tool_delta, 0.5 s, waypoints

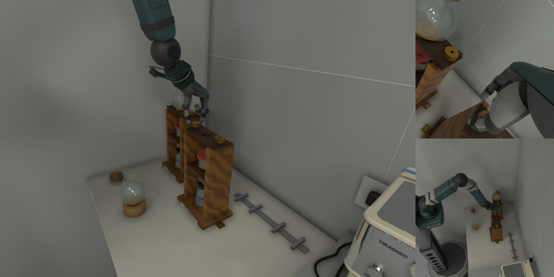R -28 246 690, 0 100 -1, 76 0 66, 21, tips 16 21 125, 15 70 126, 6 43 72. Base. Camera 540, 2 41 91, 100 -4 0

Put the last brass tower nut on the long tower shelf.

R482473501500500500496t499503500i500499500m500500502 B500500500
